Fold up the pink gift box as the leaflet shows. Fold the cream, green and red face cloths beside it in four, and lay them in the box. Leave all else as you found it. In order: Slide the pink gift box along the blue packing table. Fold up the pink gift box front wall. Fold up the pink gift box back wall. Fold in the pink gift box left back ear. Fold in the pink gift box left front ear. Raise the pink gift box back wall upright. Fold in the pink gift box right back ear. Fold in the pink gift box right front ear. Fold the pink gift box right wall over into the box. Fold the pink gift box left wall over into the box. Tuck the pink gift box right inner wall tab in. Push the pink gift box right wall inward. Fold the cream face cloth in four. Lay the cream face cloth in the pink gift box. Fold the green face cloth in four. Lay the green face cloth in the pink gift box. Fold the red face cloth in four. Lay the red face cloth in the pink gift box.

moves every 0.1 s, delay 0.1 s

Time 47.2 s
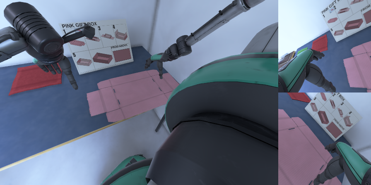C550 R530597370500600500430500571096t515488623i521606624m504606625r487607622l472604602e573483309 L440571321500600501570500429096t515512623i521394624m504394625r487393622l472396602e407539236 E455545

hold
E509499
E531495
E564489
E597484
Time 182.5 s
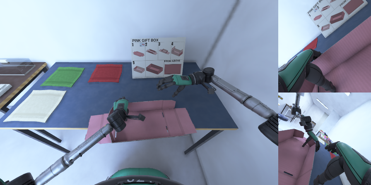C548 R539611348443582497418443496096t515488623i521606624m504607625r487607621l472605602e600568275 L480636335499596529504529404096t516512623i521398625m504394626r487393622l472396602e417600241 E500544

Li500496498
Li500494498
hold
Lt500499501i500495498
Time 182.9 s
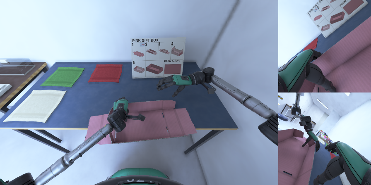C548 R539611348443582497418443496096t515488623i521606624m504607625r487607621l472605602e600568274 L480636335499596529504529404096t515513622i521395624m504394626r487393622l472396602e417600241 E500544

Li500499500
hold
Lt499500500
hold
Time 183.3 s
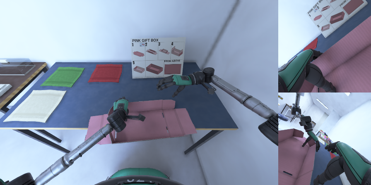C548 R539611348443582497418443496096t515488623i521606624m504607625r487607621l472605602e600568274 L480636335499596529504529404096t515512623i521394624m504394626r487393622l472396602e417600241 E500544

hold
hold
Lt500499500
hold
hold
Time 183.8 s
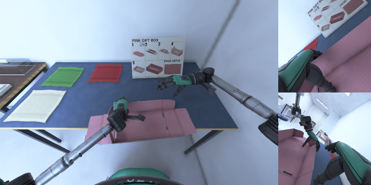C548 R539611348443582497418443496096t515488623i521606624m504607625r487607621l472605602e600568274 L480636335499596529504529404096t515512623i521394624m504394626r487393622l472396602e417600241 E500544

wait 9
Lt500499500
Lt500498500
hold
Lt500498500
Lt500498500
Lt500497500
L500500502t500498501
L500500506
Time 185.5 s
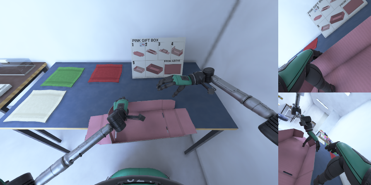C548 R539611348443582497418443496096t515488623i521606624m504607625r487607621l472605602e600568274 L480636335499596529504529404096t515509622i521394624m504394626r487393622l472396602e417600241 E500544

L500500509
L500500510
L500500510
L500500511t501498500
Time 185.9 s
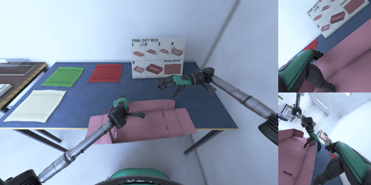C548 R539611348443582497418443496096t515488623i521606624m504607625r487607621l472605602e600568274 L480635339499596528504528404096t515509623i521394624m504394626r487393622l472396602e418600243 E500544

L500500511
L500500510
L500500508
L499500504
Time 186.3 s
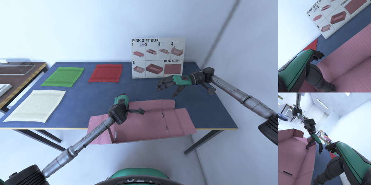C548 R539611348443582497418443496096t515488623i521606624m504607625r487607621l472605602e600568274 L480636343499596528504528404096t516508623i521394624m504394626r487393622l472396602e419600246 E500544

Lt500499501
hold
L500500500
Lt499500499
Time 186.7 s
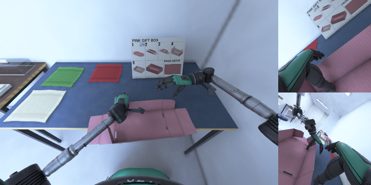C548 R539611348443582497418443496096t515488623i521606624m504607625r487607621l472605602e600568274 L480635344499596529504529404096t516508624i521394624m504394626r487393622l472396602e420600246 E500544

Lt499500499
hold
Lt500499500
Lt500499501
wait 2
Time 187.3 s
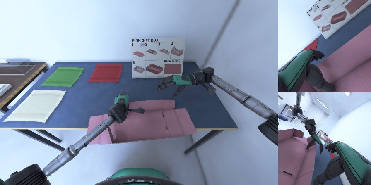C548 R539611348443582497418443496096t515488623i521606624m504607625r487607621l472605602e600568274 L480635344499596529504529404096t516508623i521394624m504394626r487393622l472396602e420600246 E500544

hold
L500500500
Lt499500499
hold
hold
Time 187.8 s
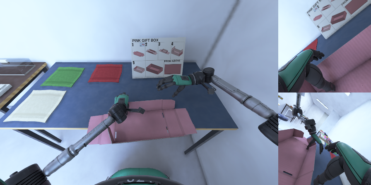C548 R539611348443582497418443496096t515488623i521606624m504607625r487607621l472605602e600568274 L480635344499596529504529404096t515507623i521394624m504394626r487393622l472396602e420600246 E500544

Lt500503500
Lt500504500
Lt500504499
Lt500503499
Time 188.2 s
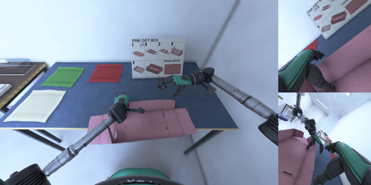C548 R539611348443582497418443496096t515488623i521606624m504607625r487607621l472605602e600568274 L480635344499596529504529404096t515510623i521394624m504394626r487393622l472396602e420600246 E500544

Lt500501499
Lt501499500
Lt501498501
Lt501497501
Lt501496501
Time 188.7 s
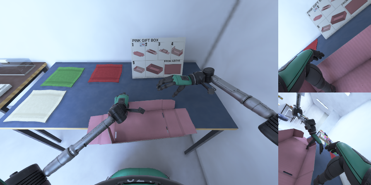C548 R539611348443582497418443496096t515488623i521606624m504607625r487607621l472605602e600568274 L480635344499596529504529404096t515510623i521394624m504394626r487393622l472396602e420600246 E500544

Lt501496501
hold
Lt500499500
hold
hold
Lt500501500
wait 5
L501497499505497500500t499498501i500504501m500501499r500501500
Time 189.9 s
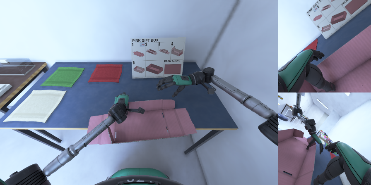C548 R539611348443582497418443496096t515488623i521606624m504607625r487607621l472605602e600568274 L480635344499596529504529404096t516507624i521394624m504394626r487393622l472396602e420600246 E500544

L502494498511495501500t499491502i500509502m500505500r500505500l500503502
L503492498513494501500t499492501i500508501
L503492498511494501500t500496500i500506500m500506500r500504500
L504495499501496500500t500499499i500504500m500505500r500504500l500503502
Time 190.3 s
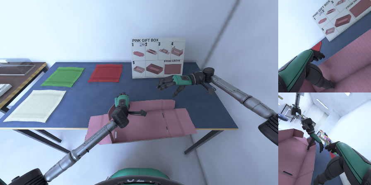C548 R539611348443582497418443496096t515488623i521606624m504607625r487607621l472605602e600568274 L480633344496591542511542410084t515500625i521403626m504399625r487398622l472399604e423602242 E500544

L505497501491499499500t500498499i500505500m500505500r500505500l500504502
L506497502485500498500t500496500i500505500m500505500r500505500
L507497501483500498500t500494500i500504500m500505500r500505500l500502501e509498519
L506497500483500499500t500494500i500504500m500505500r500505500l500502501
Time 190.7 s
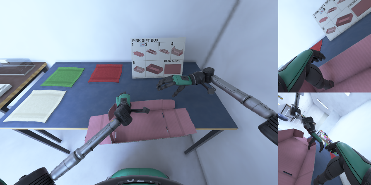C548 R539611348443582497418443496096t515488623i521606624m504607625r487607621l472605602e600568274 L483632343497596529513529405075t515497624i521409625m504405625r488404622l472403606e427602247 E500544

L506497501483500499500i500505500m500505500r500505500l500503501
L507498501484500498500t500496500m500505500r500505500l500504502
L507498501485500498500t500496500i500505500m500505500r500505500
L504498500490500499500t500496500i500505500m500505500r500505500l500505502
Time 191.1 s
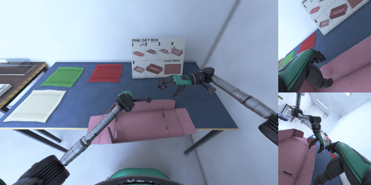C548 R539611348443582497418443496096t515488623i521606624m504607625r487607621l472605602e600568274 L486631343499600505514506401063t515491624i521414625m504412625r488410622l472406607e433601255 E500544

Lt500496500i500505500m500505500r500505500l501507502
Lt500496500i500505500m500505500r500505500l500504501
Li500505500m500505500r500505500l500504500
Lt500497500i500505500m500505500r500505500l500504500
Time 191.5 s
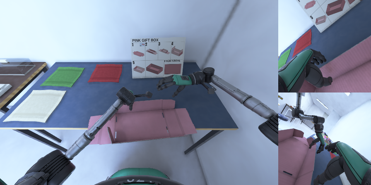C548 R539611348443582497418443496096t515488623i521606624m504607625r487607621l472605602e600568274 L486631343500600499514499401052t515486624i521421625m504418625r488416622l472413609e434600256 E500544

Lt500497500i500505500m500505500r500505500l500504500
Lt500497500i500505500m500505500r500505500l500504500
L500500500t500496500i500505500m500505500r500505500l500504500
Li500505500m500505500r500505500l500504500
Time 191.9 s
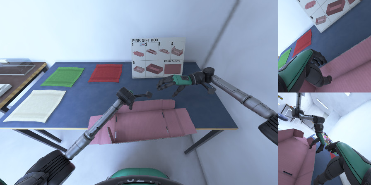C548 R539611348443582497418443496096t515488623i521606624m504607625r487607621l472605602e600568274 L486631343500600499514499401042t515483624i521427625m504424625r488423622l472419609e434600256 E500544

Lt500496500i500505500m500505500r500505500l500504500
Lt500496500i501505500m500505500r500505500l500504500
Lt500496500i501505500m500505500r500505500l500504500
Lt500496500i500505500m500505500r500505500l500504500
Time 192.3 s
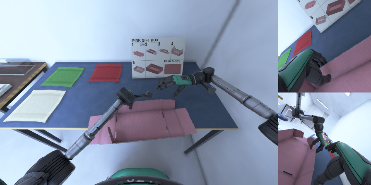C548 R539611348443582497418443496096t515488623i521606624m504607625r487607621l472605602e600568274 L486631343500600499514499401031t515478624i521433626m504431625r488429622l472424609e434600256 E500544

Lt500496500i500505500m500505500r500505500l500504500
Lt500496500i500506500m500505500r500505500l500504500
Lt500496500i500506500m500505500r500505500l500505500
Lt500495500i500506500m500505500r500505500l500505500
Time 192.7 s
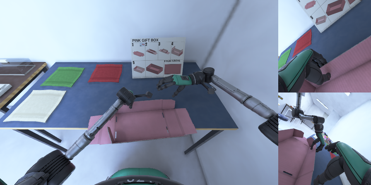C548 R539611348443582497418443496096t515488623i521606624m504607625r487607621l472605602e600568274 L486631343500600499514499401020t515474624i521440626m504437625r488436622l472429609e434600256 E500544

Lt500495500i500506500m500505500r500505500l500505500
Lt500495500i500506500m500505500r500505500l500506500
Lt499495500i500505500m500505500r500505500l500506500
Lt499495500m500505500r500505500l500506500
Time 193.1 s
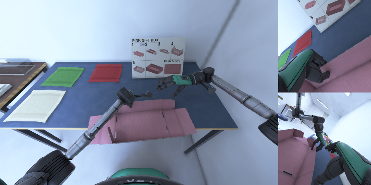C548 R539611348443582497418443496096t515488623i521606624m504607625r487607621l472605602e600568274 L486631343500600499514499401008t516468625i521447626m504443626r488442622l472436610e434600256 E500544

Lt500499500m500505500r500506500l500506500
Lt501492498i499508498m500501499r500509500l500509500
Lt502484495i499511496m500501498l501510500
Lt502477492i499513495m500502498l501506499
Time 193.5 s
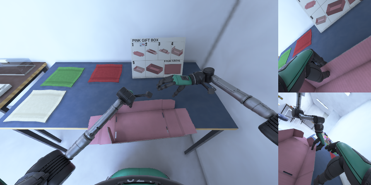C548 R539611348443582497418443496096t515488623i521606624m504607625r487607621l472605602e600568274 L486631343500600499514499401004t515468625i521450626m504448625r487450622l471444610e434600256 E500544

Lt502477491i499508496r501504498
Li498507497m500502499r501504498l502503499
Lt502479492l502502499
hold
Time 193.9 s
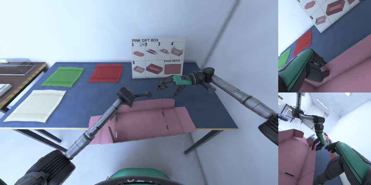C548 R539611348443582497418443496096t515488623i521606624m504607625r487607621l472605602e600568275 L486630343500600499513499401000t515465624i521451625m504450623r487451623l471447610e434600256 E500544

hold
hold
hold
Lr501505497l501501499
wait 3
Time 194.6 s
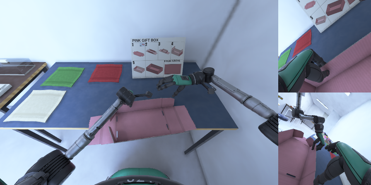C548 R539611348443582497418443496096t515488623i521606624m504607625r487607621l472605602e600568275 L486630343500600499513499401000t515465624i520451625m504450623r488451622l472446609e434600256 E500544

hold
hold
hold
hold
hold
hold
hold
hold
hold
Lt501481493i500507497r501504498l501501500
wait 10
Lt501482493i500506498m500502499
L500501500503501500500
L502500501508503501500
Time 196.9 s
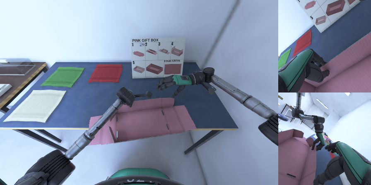C548 R539611348443582497418443496096t515488623i521606624m504607625r487607621l472605602e600568274 L486630343500600500513500401000t515465624i521450625m504450623r488451622l472446609e433600256 E500544

L502500501512505501500
L502500502513505501500i499508497
L502500502513505501500m500501499
L502500502513505501500
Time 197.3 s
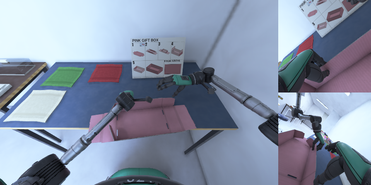C548 R539611348443582497418443496096t515488623i521606624m504607625r487607621l472605602e600568275 L487630344499599515507515401000t515465624i522450626m504450623r488451622l472447609e429601252 E500544

L502501502513505501500
L502501502514505501500
L502501502511504501500
L501503501
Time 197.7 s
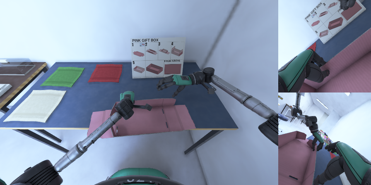C548 R539611348443582497418443496096t515488623i521606624m504607625r487607621l472605602e600568275 L488629345499595532499532405000t516465624i522449626m504450623r488452621l473447609e425601248 E500544

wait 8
L500503501
hold
hold
Lt500483494l500501500
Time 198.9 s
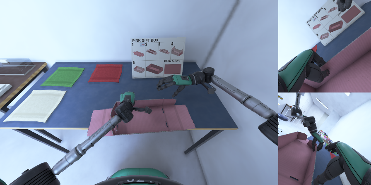C548 R539611348443582497418443496096t515488623i521606624m504607625r487607621l472605602e600568275 L488629345499594535499535406000t515464624i522450626m504450623r488452621l472449609e425601248 E500544

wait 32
Lt500484494i499510496m500502499l500501500
hold
hold
Li498508497
hold
hold
hold
hold
hold
hold
hold
R502500508500505502500 Lt500484495i499510496l501501500
R503501515500509504500
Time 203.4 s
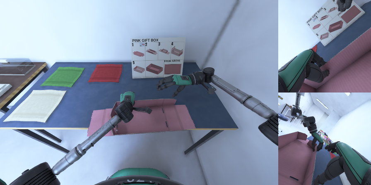C548 R539610349443582498418443498096t515488623i521606624m504607625r487607621l472605602e600568275 L488629345499594535498535406000t515465624i522450626m504450622r488452621l472449609e425601248 E500544

R504502518501511504500
R504501519501512504500
R504502519501512504500
R503503517501511504500
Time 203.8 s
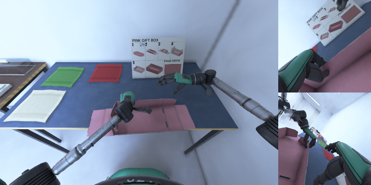C548 R540611357438578509423437511096t515488623i521606624m504607625r487607621l472605602e599570274 L488629345499594535499535406000t515465624i522450625m504450622r488452621l473449609e425602248 E500544

R502510510500508503500 L500504501
R502518503500505502500
R501522500501503502500
R501523500501503502500
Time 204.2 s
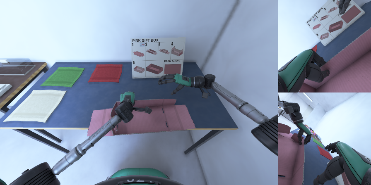C548 R541617360436576515426434517096t515488623i521606624m504607625r487607621l472605602e597574273 L488630345499594535499535406000t515465624i522450625m504450622r488452621l473449609e425602248 E500544

R501522500501503501500
R501521500500503501500
R500513500
R500505500500501500500
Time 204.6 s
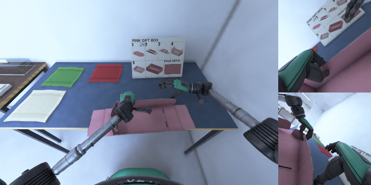C548 R541625359435574518429433520096t515488623i521606624m504607625r487607621l472605602e594577272 L488630345499594535499535406000t515465624i522450625m504450622r488452621l473449609e425602248 E500544

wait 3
Li498508497m500501500l500502499
hold
R500500502
hold
